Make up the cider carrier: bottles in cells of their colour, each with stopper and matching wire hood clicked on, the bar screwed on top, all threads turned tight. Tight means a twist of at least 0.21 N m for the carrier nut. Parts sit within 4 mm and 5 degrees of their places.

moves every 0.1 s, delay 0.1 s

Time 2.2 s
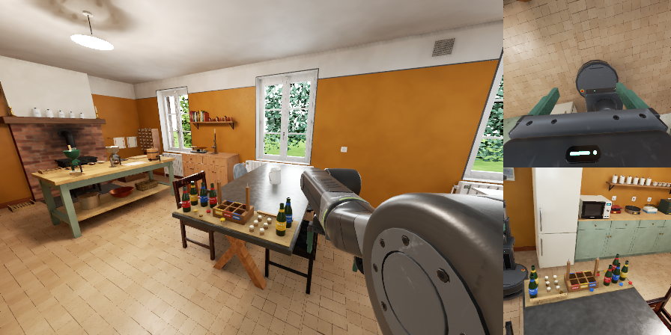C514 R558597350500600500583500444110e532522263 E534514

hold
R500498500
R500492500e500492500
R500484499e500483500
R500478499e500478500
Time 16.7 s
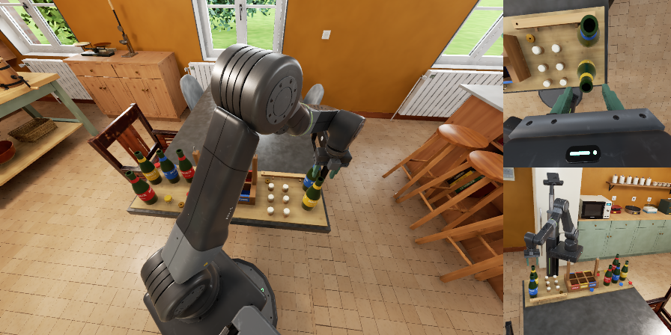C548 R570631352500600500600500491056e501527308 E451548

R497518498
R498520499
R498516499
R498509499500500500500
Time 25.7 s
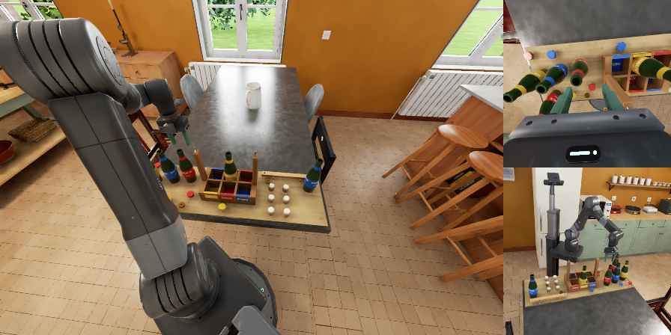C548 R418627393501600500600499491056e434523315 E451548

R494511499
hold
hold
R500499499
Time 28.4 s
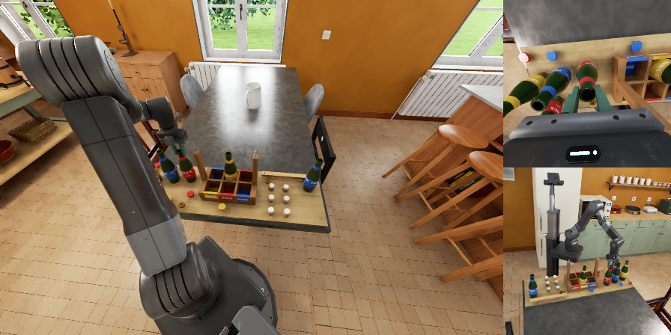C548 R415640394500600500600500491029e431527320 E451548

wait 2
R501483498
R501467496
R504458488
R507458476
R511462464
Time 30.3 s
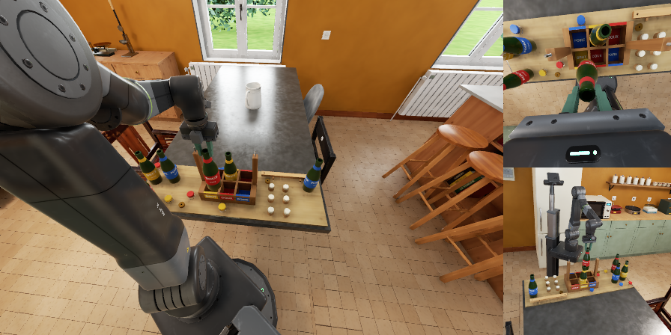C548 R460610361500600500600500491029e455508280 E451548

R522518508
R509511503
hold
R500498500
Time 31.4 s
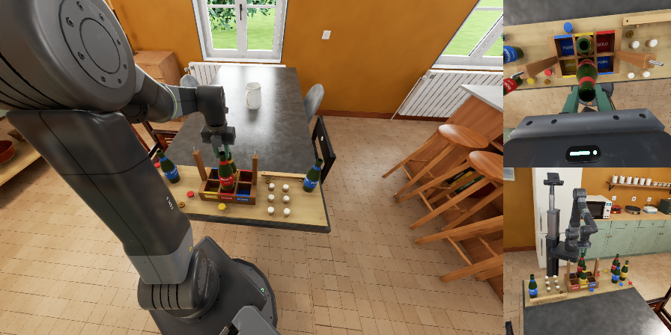C548 R471618366500600500600500491029e457510289 E451548

R499512499
R499517499
R499519499
R499524499
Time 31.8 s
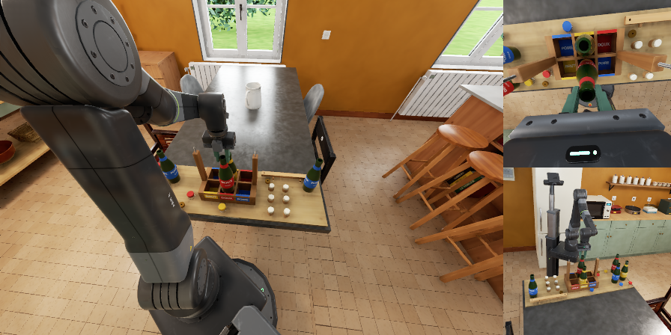C548 R471624366500600500600500491029e456511292 E451548

R499527498
R499522498
R500515498
R500506499
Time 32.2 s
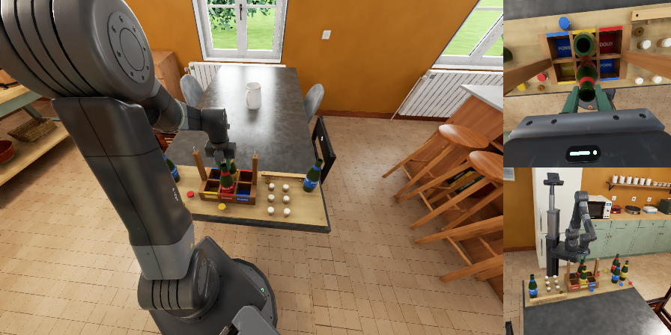C548 R471636366500600500600500491029e456513300 E451548

hold
hold
R500501498500500500527
hold
hold
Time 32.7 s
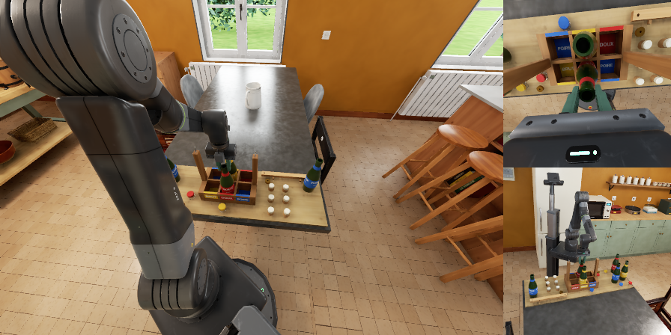C548 R471637366500600500600500491029e456514301 E451548

hold
hold
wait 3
R499484500
R496468500
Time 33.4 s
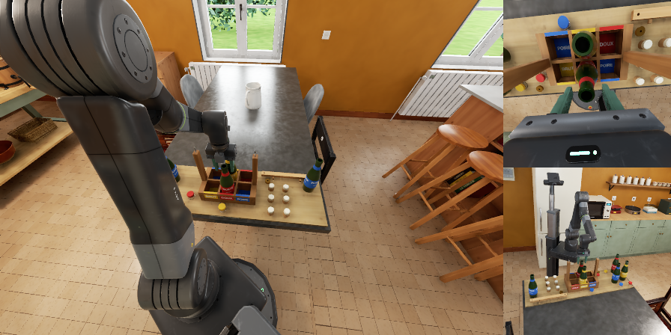C548 R471637366500600500600500491056e456514301 E451548

R487461500
R476462501
R465465504
R458470505
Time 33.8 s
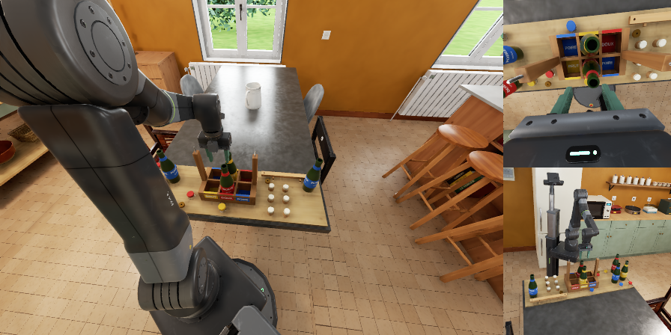C548 R464620367500600500600500491056e454510289 E451548

R454477507
R452482510
R451488513
R451494515
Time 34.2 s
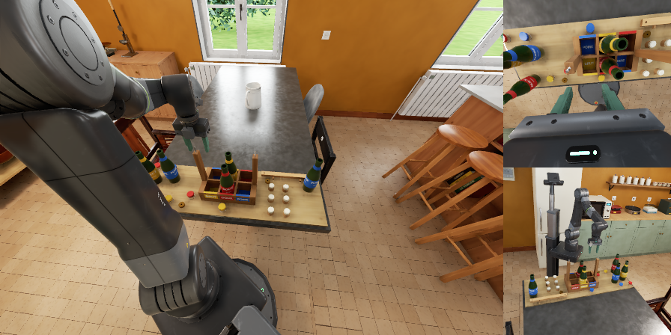C548 R446611370501600500600499491056e451510288 E451548

R452500518
R453506520
R453512520
R454515519
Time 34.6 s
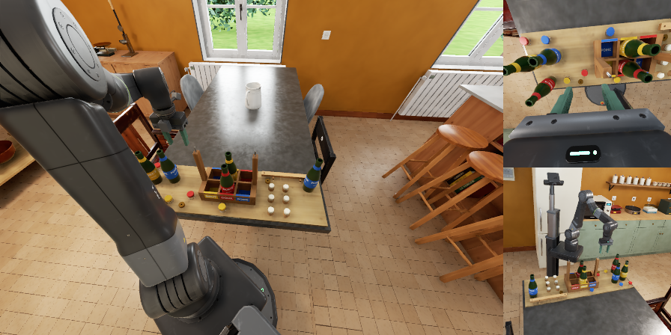C548 R422611379501600500600499491056e441514299 E451548

R456518518
R457521518
R459525518
R462527516
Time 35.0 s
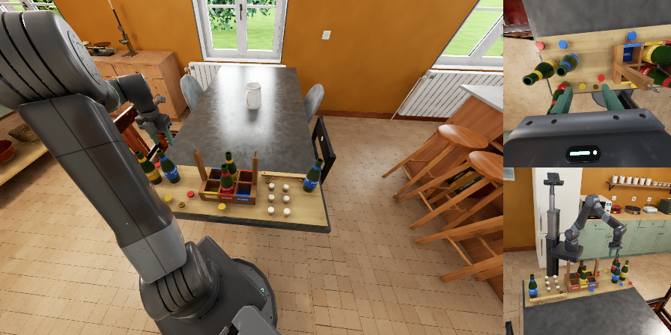C548 R403620387501600500600499491056e429522311 E451548

R472526511
R483522506
R493512502
hold
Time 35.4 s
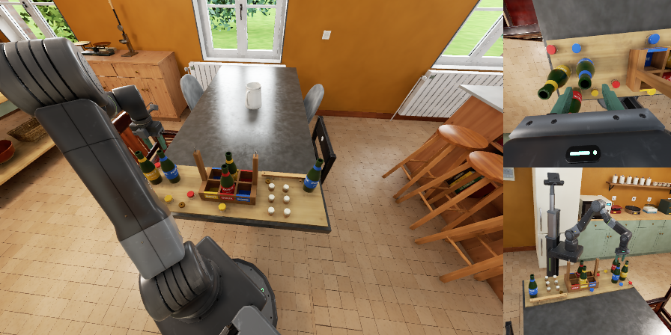C548 R392631392501600499600499491056e422528317 E451548

hold
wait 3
R501499499
hold
hold
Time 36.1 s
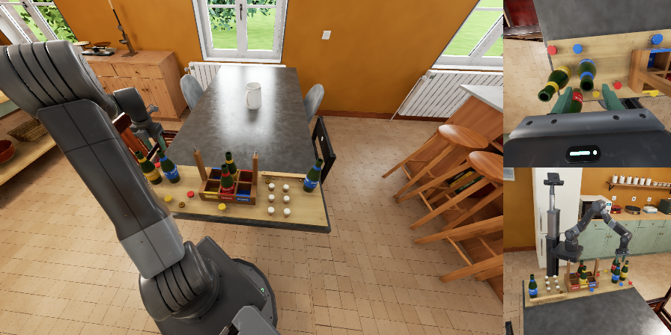C548 R392631392500600500600500491056e422528317 E451548

hold
R501508499
R501518500
R500520500
R500516499
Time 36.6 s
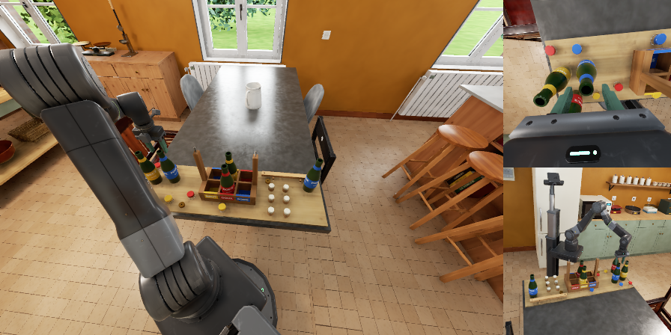C548 R392636392500600500600500491056e421529318 E451548

R501509498
hold
hold
R500498499500501500460
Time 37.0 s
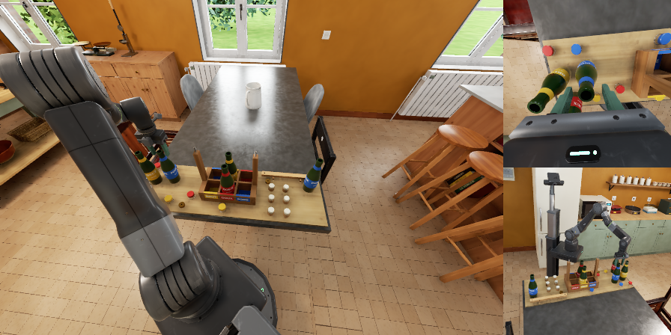C548 R392640392500600500600500491056e420530320 E451548

R500499499500501500460
R500499499500500500460
hold
R500499499500500501474
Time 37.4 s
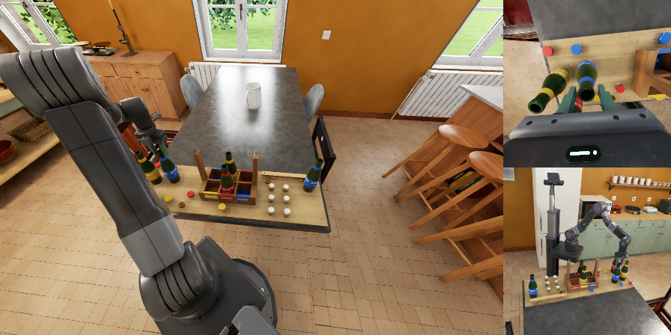C548 R392640392500600500600500490031e420530320 E451548

hold
hold
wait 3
R500484499
R502469499
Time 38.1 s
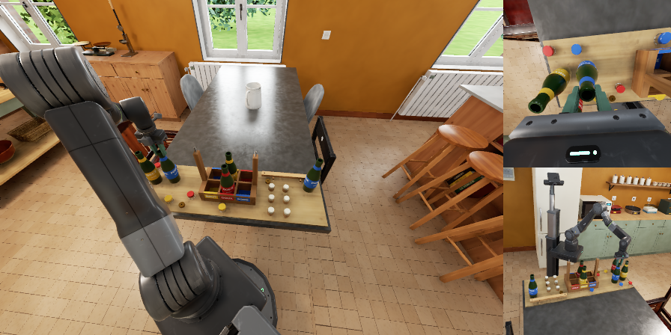C548 R392640392500600500600500490028e420530320 E451548

R510461501501501500500
R520460504501503500500
R531464507500505500500
R540470509500506500500
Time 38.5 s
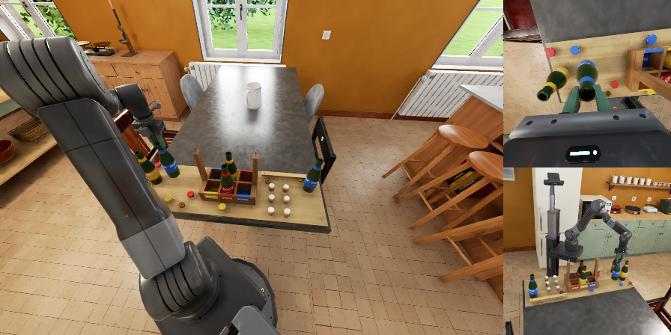C548 R396626393500600500599500488028e426526315 E451548

R545475510500506500500
R547477509501506500500
R548479507501507500500
R549481505500507500500
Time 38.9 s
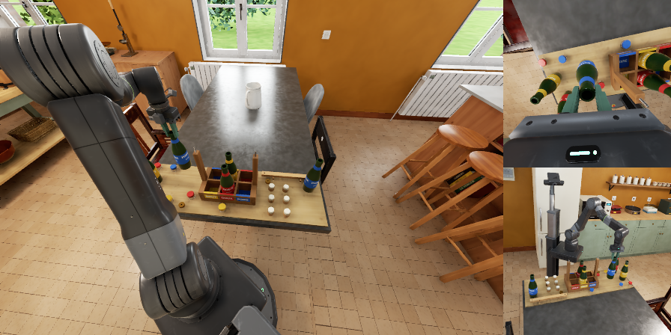C548 R415615398500600500598500479028e435522314 E451548

R549483502500506500500
R549486498501506500500
R546490492501506500500
R542496485500505500500
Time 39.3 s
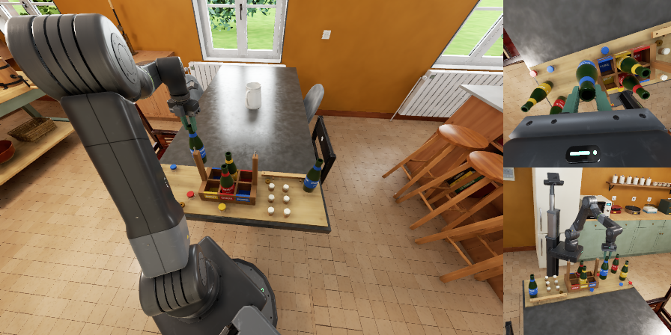C548 R437609399500600500595500469028e444519312 E451548

R533505476
R524512470
R514517475
R507518484
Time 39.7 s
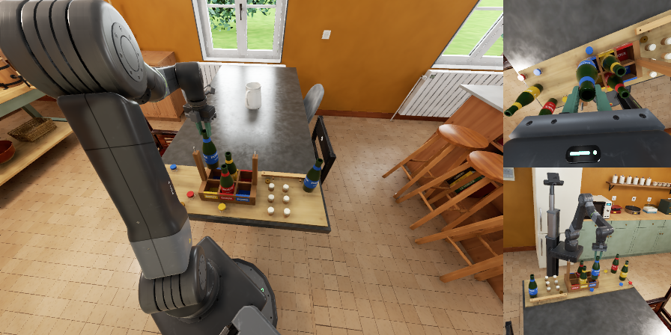C548 R453613389500600500594500465028e451515305 E451548

R502511493
hold
hold
R500497499
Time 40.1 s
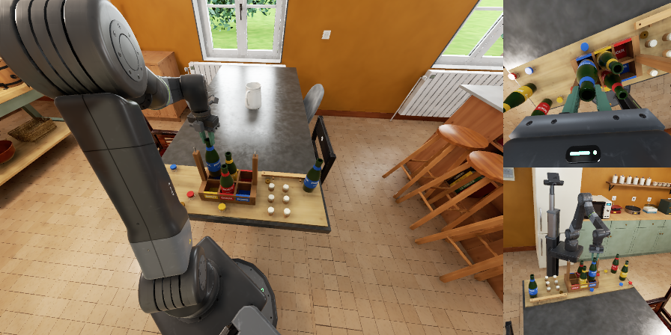C548 R454618387500600500594500465028e451515305 E451548

R500498499
R500504499
R500511499
R500516499
R500519498
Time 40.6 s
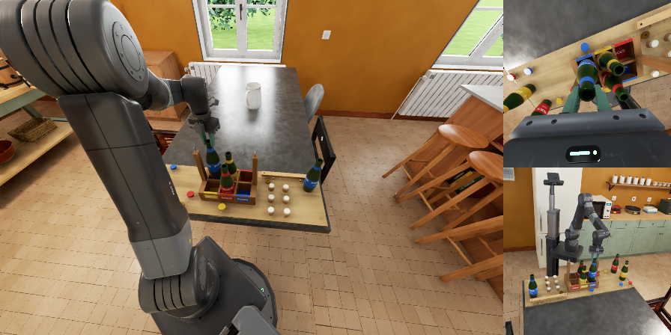C548 R454622387500600500594500465028e450516308 E451548

R500523498
R500526498
R500522498
R500514499
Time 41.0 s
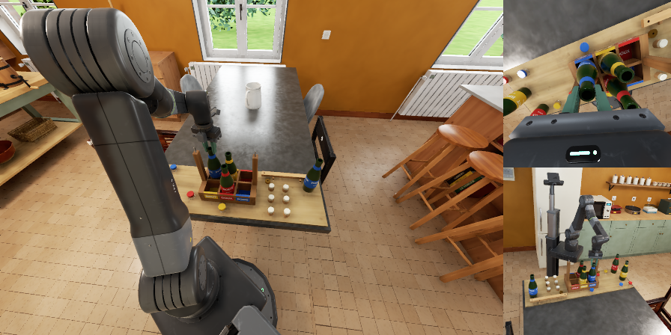C548 R454634387500600500594500465028e449519313 E451548

R500505499
hold
hold
hold
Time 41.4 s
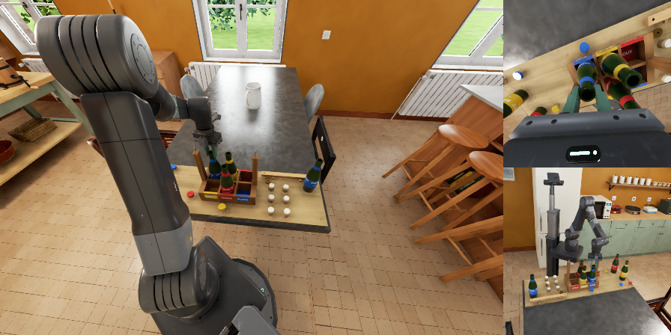C548 R454636387500600500594500465028e449520315 E451548

R500501498500500500528
hold
hold
hold
hold
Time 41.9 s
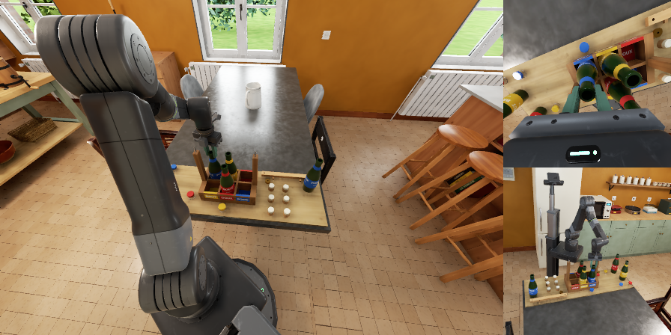C548 R454636387500600500594500465034e449520315 E451548

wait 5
R499499499
hold
hold
hold
R499485498
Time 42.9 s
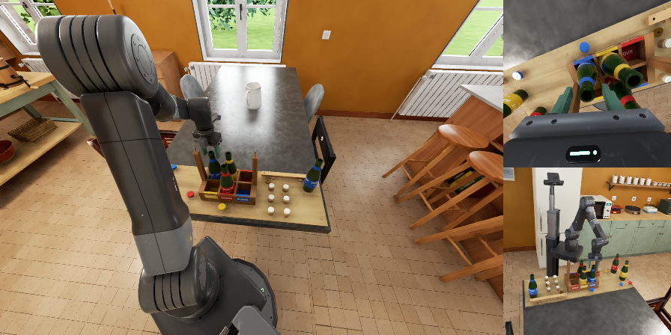C548 R454637387500600500594500465056e449520315 E451548

R496470499
R487465501
R476469504
R465473506500499500500
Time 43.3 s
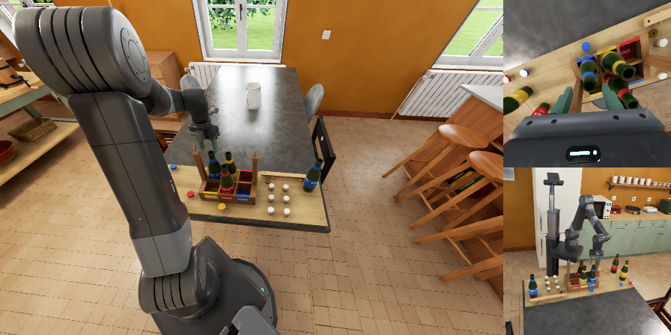C548 R451627387500600500594500465056e449517310 E451548

R457478507500497500500
R452484507500496500500
R450490506500495500500
R449496504500495500500
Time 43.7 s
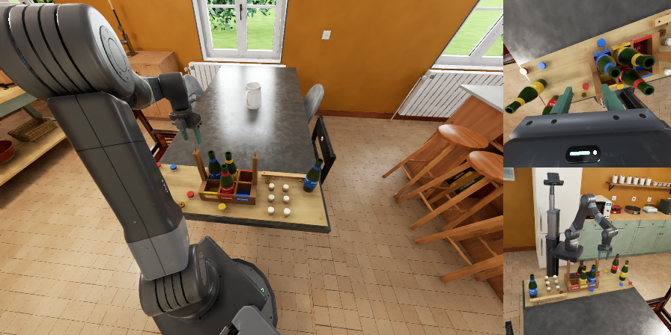C548 R433617391500600500595500469056e443517308 E451548

R449500502500495501500
R449504500500495501500
R450506498500495500500
R450508497500495500500
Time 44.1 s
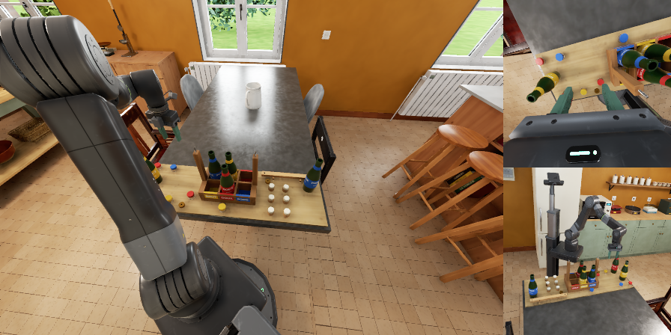C548 R411617392500600500597500476056e434521311 E451548

R450509496500495501500
R450510496500495501500
R451511496500495501500
R452513496500495501500
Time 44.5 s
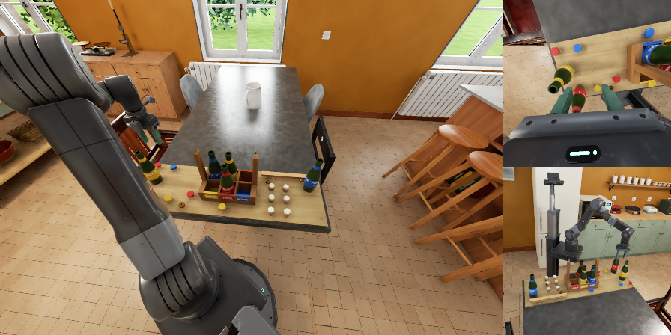C548 R389621391500600499599500484056e423525314 E451548

R455516496501495500500
R466517497
R478516497500499501500
R491510498
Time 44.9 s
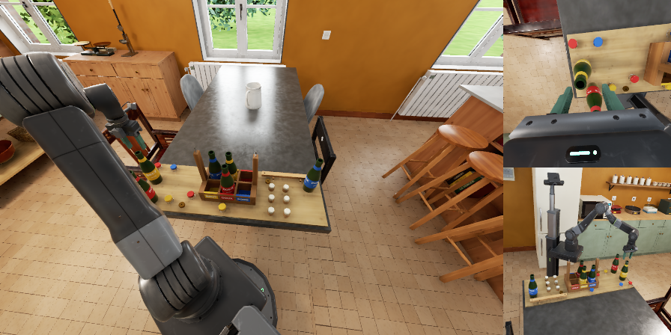C548 R370628390501600500599499490056e412532316 E451548

R498503499
hold
hold
hold
hold
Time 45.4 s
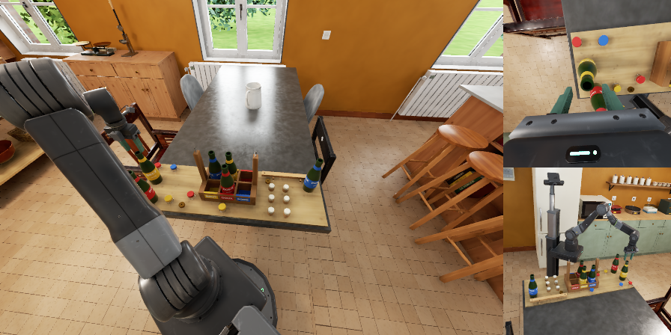C548 R367631390500600500600500490056e410534317 E451548

R501499499
R502499499
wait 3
R500509500
R500518500
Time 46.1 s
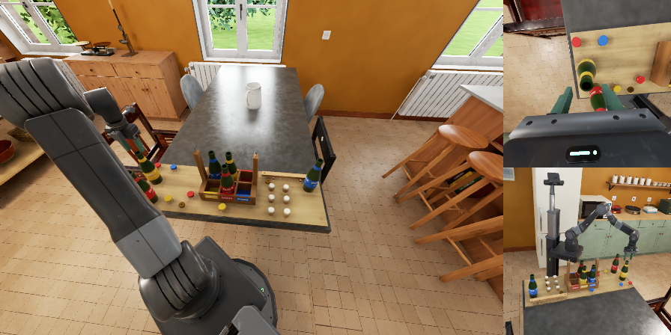C548 R367631390500600500600500490056e410534318 E451548

R501520500
R501516500
R501509499
hold
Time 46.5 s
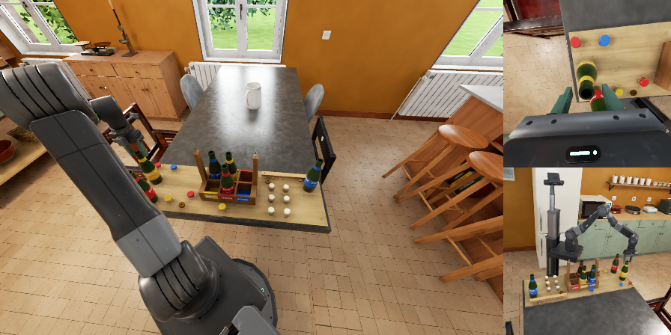C548 R367639390500600500600500490056e409536319 E451548

hold
R500499499500500500460
R500499499500500500460
R500499499500500500460
hold
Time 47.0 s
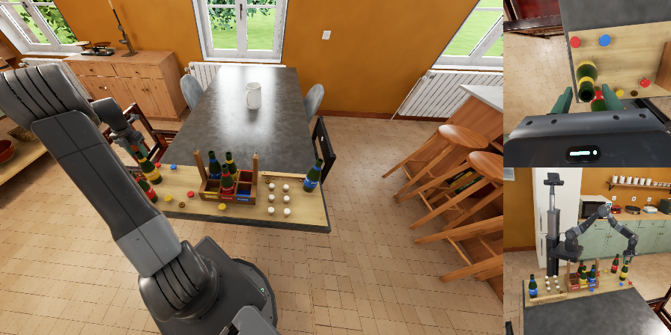C548 R367640390500600500600500490056e408537320 E451548

R501499499500500500480
hold
hold
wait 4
R501484499
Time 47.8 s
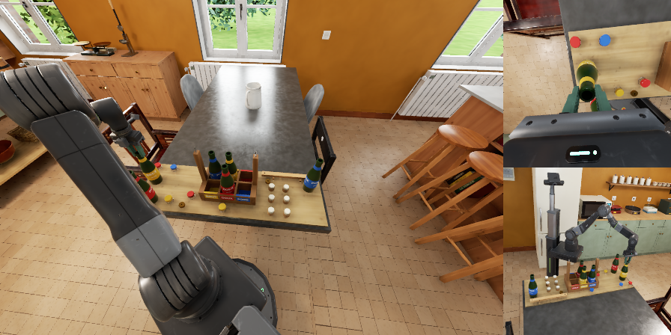C548 R367640390500600499600500490028e409536320 E451548

R502469498
R509463494
R520465488501499500500
R531471481501496500500
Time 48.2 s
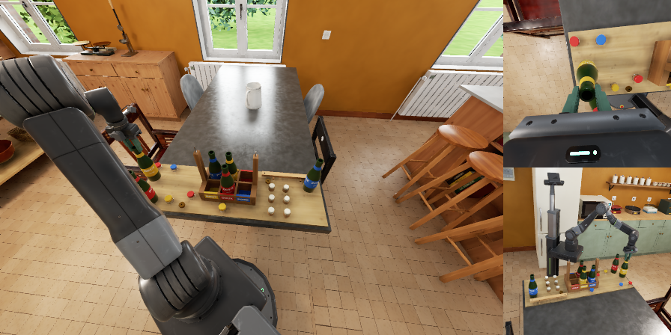C548 R371629388500600499600500491028e412533316 E451548

R539476476500492500500
R544481473500488500500
R545483473500486500500
R545485474500486500500
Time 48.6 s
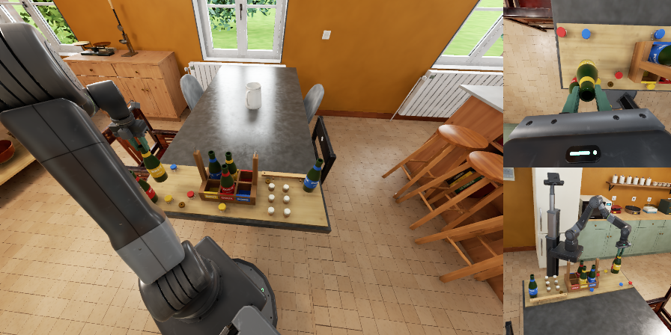C548 R388620378500600500600500505028e424521306 E451548

R545485475500486500500
R546485475500485500500
R546485475500485500500
R547486477500485500500
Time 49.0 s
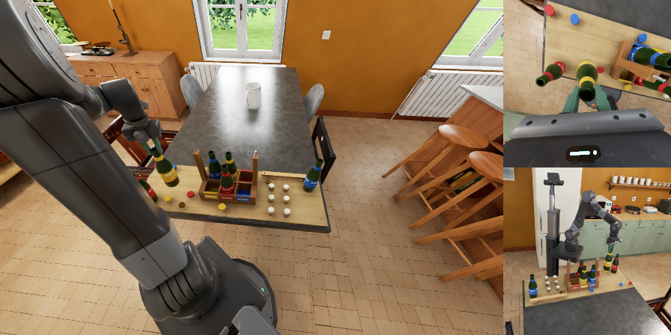C548 R410614366500600500596500530028e441512290 E451548

R547486478500485500500
R548487481500485500500
R549489485500486500500
R548492493500486500500
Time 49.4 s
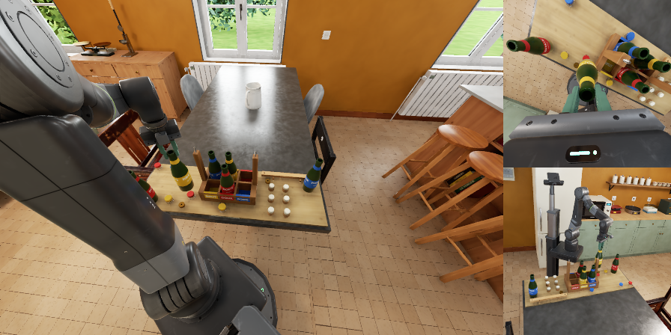C548 R431610358499600500586500550028e451508278 E451548

R545497503500487499500
R539504516500491499500
R532511525500494500500
R522516522
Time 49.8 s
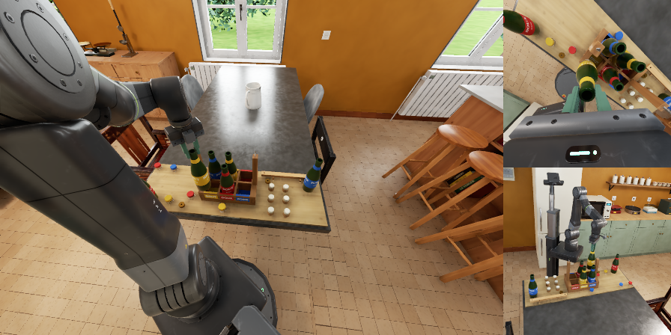C548 R449612364500600500578500563028e453509283 E451548

R513517514500499500500
R505510505
R501502501
hold
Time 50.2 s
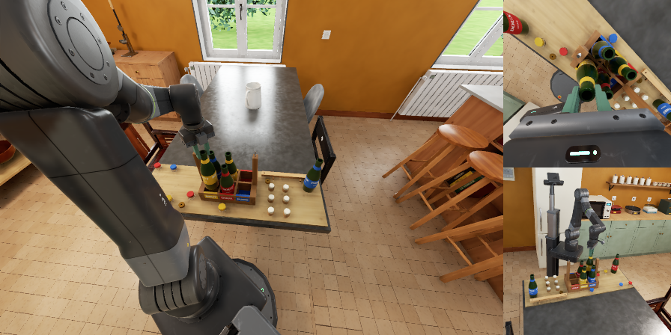C548 R452618367500600500577500564028e452510289 E451548

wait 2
R499497499
hold
R499497499
hold
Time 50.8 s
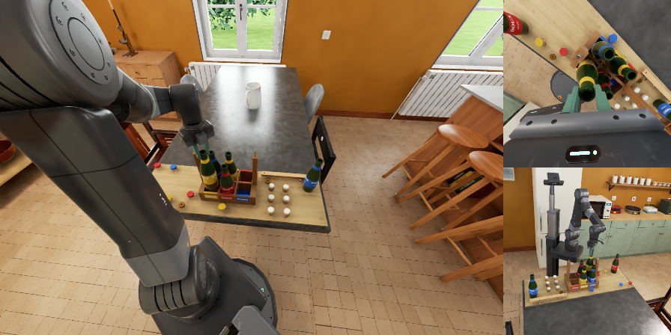C548 R452617368500600500577500563028e452510289 E451548

hold
R499505499
R499512500
R499517500
R500519499
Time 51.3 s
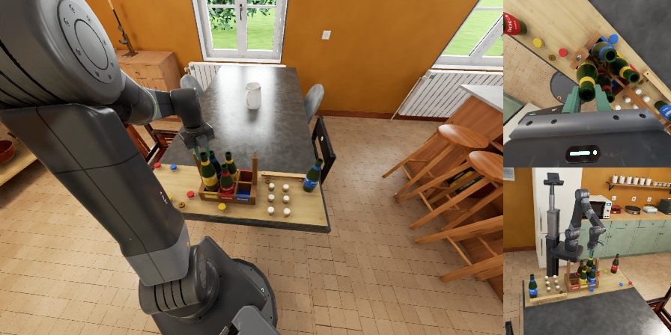C548 R452622368500600500577500563028e452511291 E451548

R500524498
R500526498
R500522498
R500514499
